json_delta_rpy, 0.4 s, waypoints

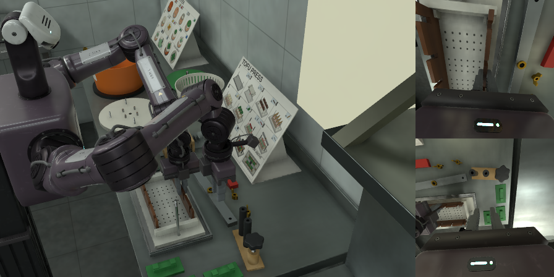R 437 -282 231, 0 1 -100, -1 -100 -1, 24. L 401 -61 67, 0 0 -100, 100 -1 0, 7. Base. Camera 123 -1076 1008, 28 77 -58, 94 -35 -2

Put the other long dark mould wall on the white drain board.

{"right": {"position": {"x": 0.5, "y": -0.2, "z": -0.3}}, "left": {"position": {"x": 0.4, "y": -0.2, "z": -1.6}, "grip": 0.18}, "base": {"forward": -0.1, "left": 0.0, "turn_left": 0.0}}
